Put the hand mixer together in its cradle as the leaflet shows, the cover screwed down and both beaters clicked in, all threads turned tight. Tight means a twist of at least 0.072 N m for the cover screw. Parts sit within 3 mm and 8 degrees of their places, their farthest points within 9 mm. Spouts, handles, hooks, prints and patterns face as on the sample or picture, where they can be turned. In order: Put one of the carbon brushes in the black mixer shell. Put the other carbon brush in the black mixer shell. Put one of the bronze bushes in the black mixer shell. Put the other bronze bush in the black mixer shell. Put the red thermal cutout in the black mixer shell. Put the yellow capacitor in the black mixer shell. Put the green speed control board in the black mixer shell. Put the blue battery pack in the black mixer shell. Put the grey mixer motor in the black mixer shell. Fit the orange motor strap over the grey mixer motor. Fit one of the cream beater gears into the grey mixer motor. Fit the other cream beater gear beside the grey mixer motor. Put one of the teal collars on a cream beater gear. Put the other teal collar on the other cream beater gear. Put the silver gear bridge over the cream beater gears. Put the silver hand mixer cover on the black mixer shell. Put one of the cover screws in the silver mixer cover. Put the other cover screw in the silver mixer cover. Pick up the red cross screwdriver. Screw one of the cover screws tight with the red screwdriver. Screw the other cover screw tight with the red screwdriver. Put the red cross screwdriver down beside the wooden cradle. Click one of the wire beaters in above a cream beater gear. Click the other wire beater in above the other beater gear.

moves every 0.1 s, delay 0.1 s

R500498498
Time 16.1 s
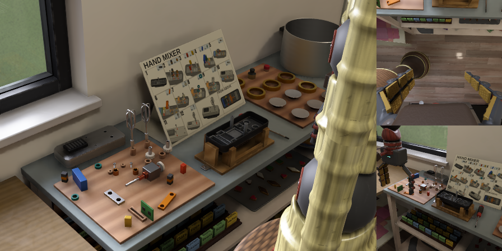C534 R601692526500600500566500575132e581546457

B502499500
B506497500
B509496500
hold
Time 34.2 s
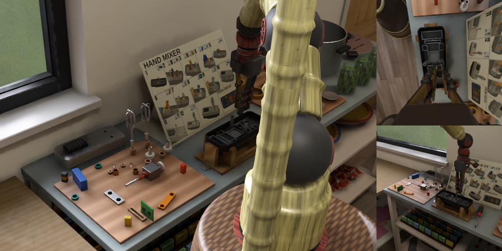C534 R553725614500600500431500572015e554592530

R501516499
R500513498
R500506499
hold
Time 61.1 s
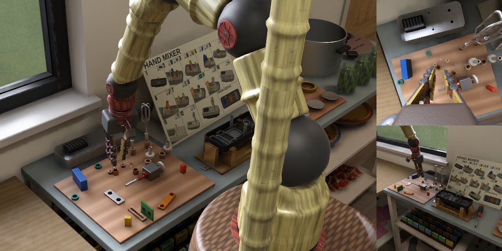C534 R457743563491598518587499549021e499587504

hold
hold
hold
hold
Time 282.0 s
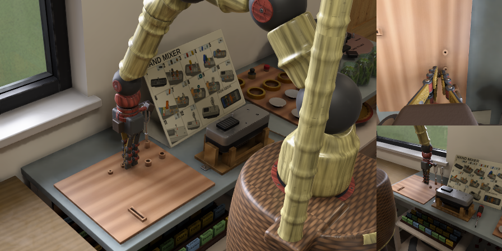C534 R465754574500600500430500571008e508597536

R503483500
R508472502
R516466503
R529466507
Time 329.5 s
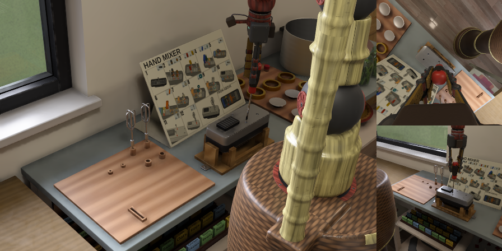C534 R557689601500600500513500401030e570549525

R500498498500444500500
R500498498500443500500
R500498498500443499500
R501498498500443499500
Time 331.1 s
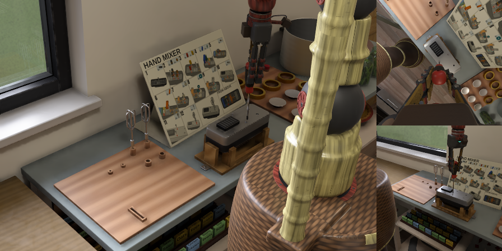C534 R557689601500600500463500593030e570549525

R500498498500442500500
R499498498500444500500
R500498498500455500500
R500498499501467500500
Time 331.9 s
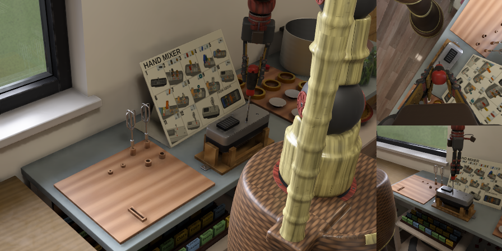C534 R557691601500600500401500514030e570550526

hold
hold
R500501499501512500500
R500501499501526500500
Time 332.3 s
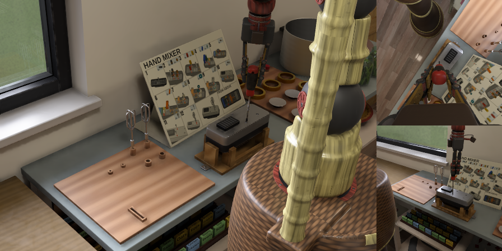C534 R557691601500600500402500520030e570550526

R501501498501541500500
R501501498501552500500
R501501498501557500500
R501501499501558500500
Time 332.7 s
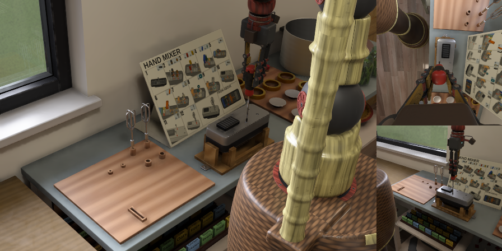C534 R557691601500600500430500571030e570550526

R501501498500559500500
R501501498500559500500
R501501498501559500500
R501501498501558500500
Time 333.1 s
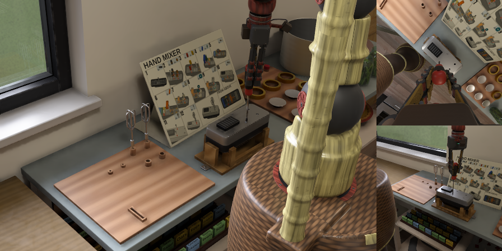C534 R557691601500600500519500598030e570550526

R501501498500558500500
R500501498500559500500
R500501497500559499500
R500501497500558499500
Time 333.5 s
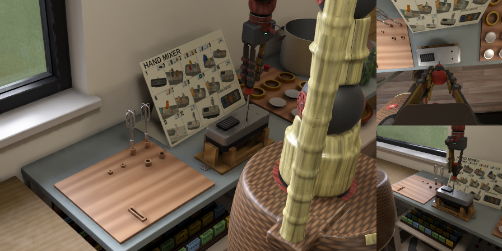C534 R557691601500600500587500550030e570550526

R501501497500558500500
R501501497500559500500
R500501497500559500500
R500501497500558500500
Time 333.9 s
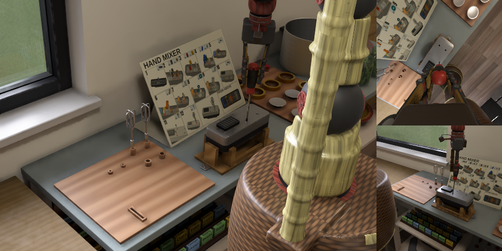C534 R557691601500600501595500467030e570549526

R500501497500558500500
R500501498500559500500
R500501498500559500500
R500501498500557500500
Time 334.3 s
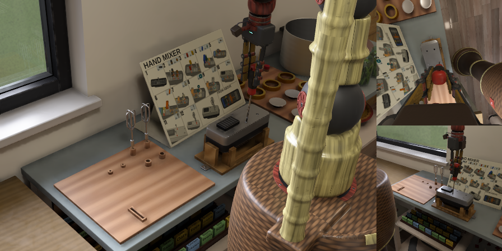C534 R557691601500600500537500407030e570550526

R500500498500547500500
R500500497500534500500
R500496497500519500500
R500492497
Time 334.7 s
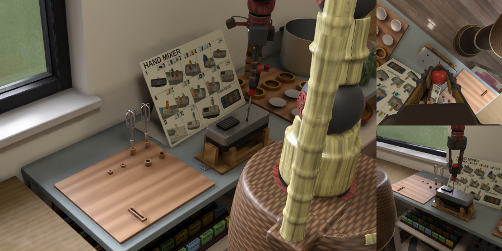C534 R557691601500600501487501401030e570549526

R500491498
R500495498500498500500
R500498498500488500500
R500498499500476500500
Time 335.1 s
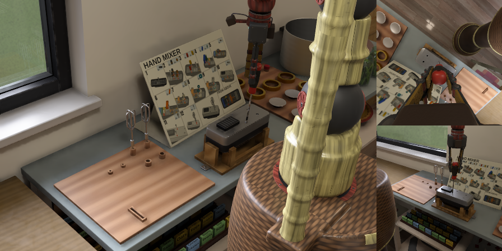C534 R557690601500600500493500400030e570549525

R500498499500461500500
R501498498500449500500
R501498497500444500500
R501497498500443500500
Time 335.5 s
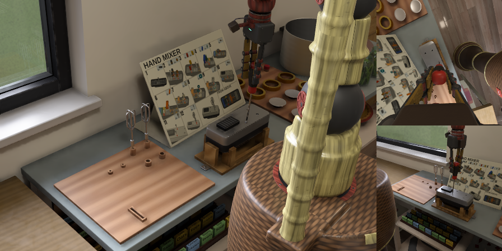C534 R557690601500600500559500419030e570549525

R500498498500443500500
R500498499500443500500
R500498499500442500500
R501498499500442499500
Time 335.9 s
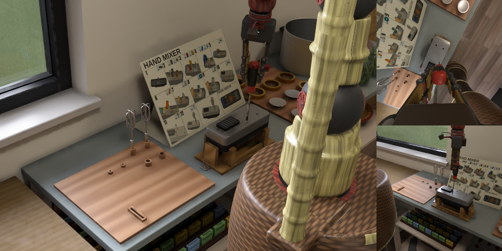C534 R557689601500600500600500491030e570549525

R501498498500443499500
R500498498500443500500
R500498499500443500500
R501498499500443500500
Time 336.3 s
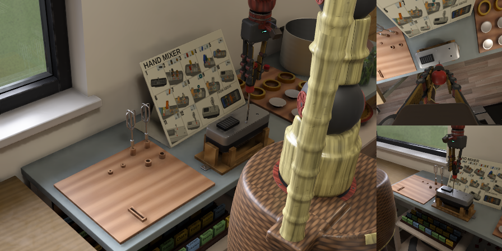C534 R557689601500600500572500569030e570549525

R500498499500442500500
R500498499501442500500
R500498499501443500500
R500498498500443500500
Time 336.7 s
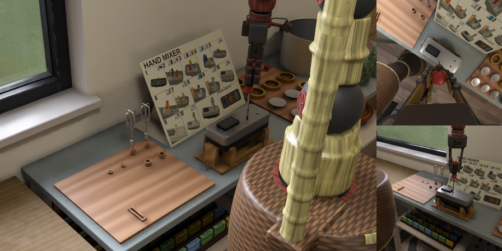C534 R557689601500600501495499600030e570548525

R500498499500443499500
R500498499500443500500
R499498499500442500500
R500498498500444500500
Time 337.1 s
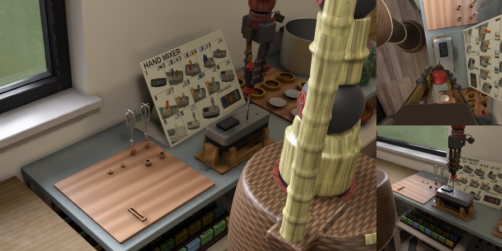C534 R557689601500600500421500562030e570549525

R500498498500455500500
R500499498500467500500
R500503498501482500500
R500507498
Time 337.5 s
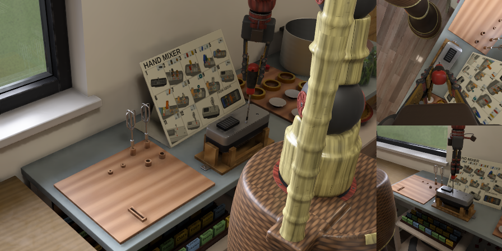C534 R557690601500600500401500516030e570549525

R500505498
R500501499500500500500
hold
hold
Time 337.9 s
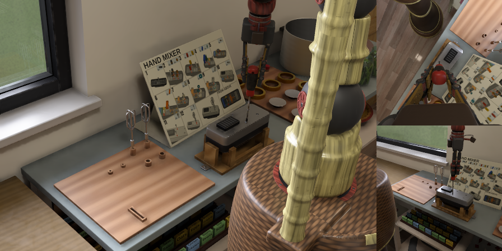C534 R557691601500600500401500515030e570549526

R500501498500512500500
R500501498500525500500
R500501498501539500500
R501501498501550500500
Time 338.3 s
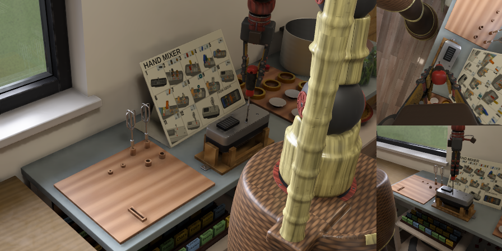C534 R557691601500600500411500546030e570549526

R501501498500555501500
R501501498500556501500
R501501498500556500500
R500501498500556500500
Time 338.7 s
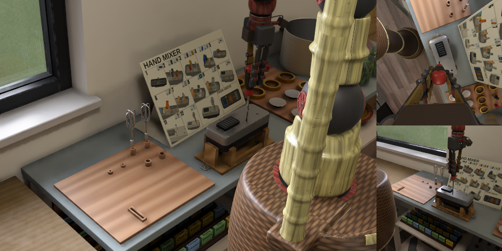C534 R557691601500600500472500596030e570549526

R500501498501556500500
R500501497501556500500
R501501497500556500500
R501501498500556500500
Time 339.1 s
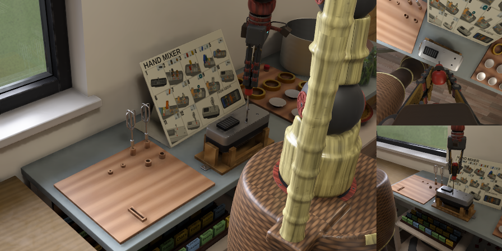C534 R557691601500600500551500586030e570549526

R501501498500557500500
R500501497500557500500
R500501497500556500500
R500501497500556500500
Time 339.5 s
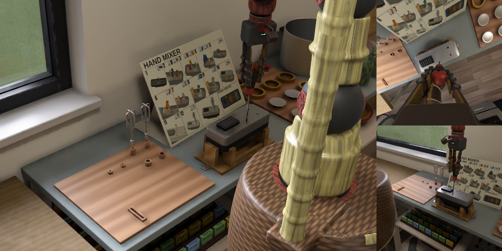C534 R557691601500600500598500520030e570549526

R500501497500556500500
R500501497500556500500
R500501497500556500500
R500501497500556500500
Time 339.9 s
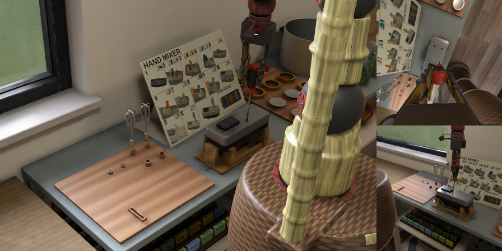C534 R557691601500600501582500442030e570549526

R500500498500556500500
R500500498500554500500
R500500498500541500500
R500500497500529500500
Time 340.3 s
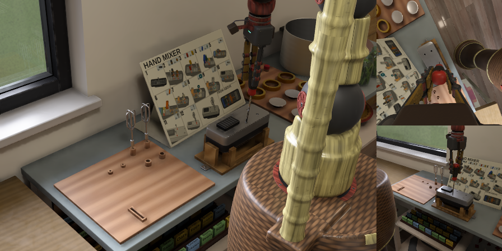C534 R557691601500600500522500403030e570549526

R500500497500529500500
R500500497500534500500
R500500498500537500500
R500500498500538501500
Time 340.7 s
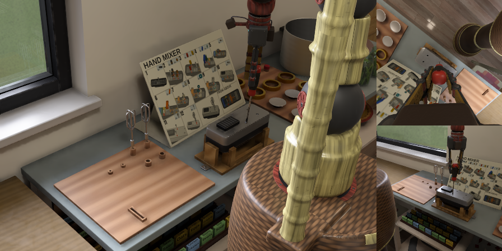C534 R557692601500600501476501403030e570549526

R500500498500539501500
R500500498500539501500
R500500498500538500500
R500500498500537500500
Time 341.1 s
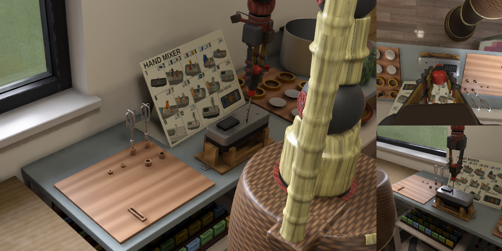C534 R557692601500600501433501426030e570549526

R500500498500531501500
R501500498500523501500
R500498498500498500500
hold
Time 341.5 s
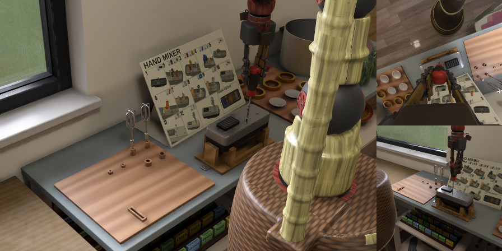C534 R557692601500600500413501451030e570549526

hold
hold
hold
R501495498
R500492499
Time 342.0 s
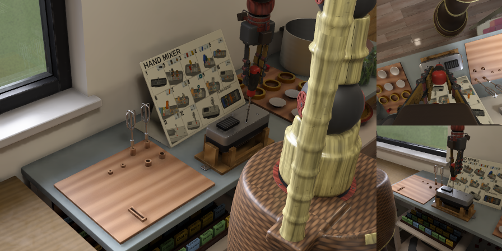C534 R557691601501600501415501447030e570549526

R500490499
R500491499500499500500
R500494499500493500500
R499497499500486500500
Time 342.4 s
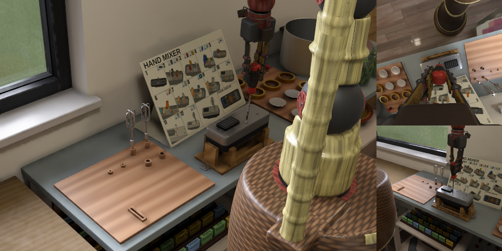C534 R557689601501600500416501446030e570548525

R499498500500481500500
R499497500500478500500
R498497500501475500500
R498498500501472500500
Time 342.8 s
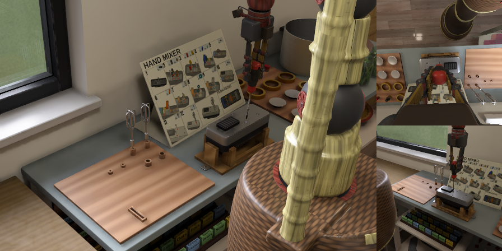C534 R556688602500600500435501424030e570548525

R498498500500469500500
R498497501500466500500
R498497501500464500500
R498498501500462500500
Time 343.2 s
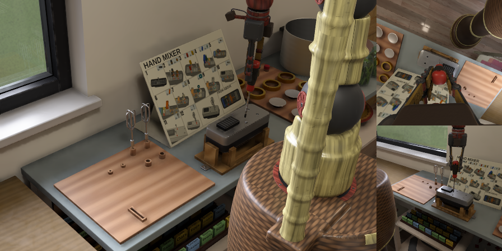C534 R555688603500600501478501402030e569548525

R498498501500460500500
R498497501500458500500
R498497501500457500500
R497497501500455500500
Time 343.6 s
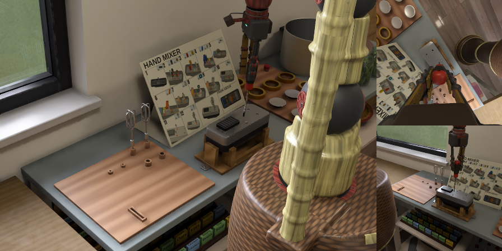C534 R554688604500600501538501407030e569549526

R497498502501453500500
R497498502501453500500
R498498501500452500500
R498497502500451500500
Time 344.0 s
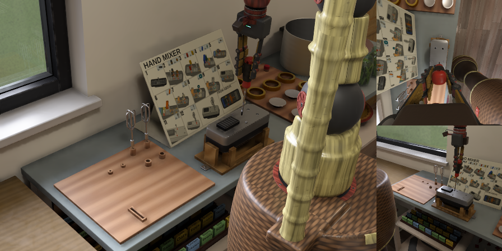C534 R553688605499600501588501453030e569549527

R497497502500450500500
R497498502501450500500
R497498501501450500500
R497498501501450499500
